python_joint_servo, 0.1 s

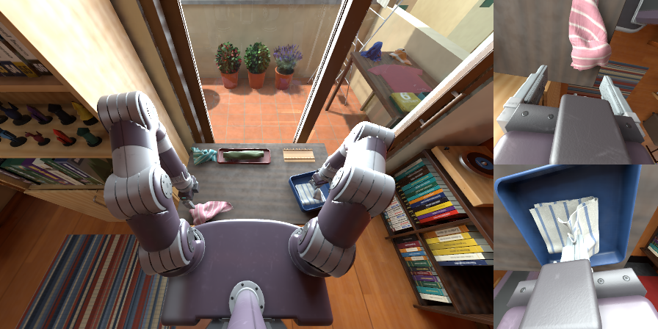R joints 30 45 37 83 0 16 -43, 391 -376 83, -1 0 -100, 24 -97 0, 4. L joints 14 32 22 130 1 -5 -105, 303 250 160, 1 0 -100, -100 0 -1, 94. Torso joints 833. Base. Head 0 57. Camera 12 -1 895, 54 0 -84, 0 -100 0
right.servo_j([0.516, 0.781, 0.643, 1.446, -0.002, 0.276, -0.758])
right.gripper.move(0.004)
left.servo_j([0.249, 0.558, 0.385, 2.275, 0.016, -0.088, -1.838])
left.gripper.move(0.094)
torso.move(0.833)
base.move(0.000, 0.000, 0.000)
head.move(0.000, 1.001)

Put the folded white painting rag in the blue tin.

right.servo_j([0.497, 0.786, 0.659, 1.454, 0.004, 0.248, -0.745])
head.move(-0.002, 1.001)
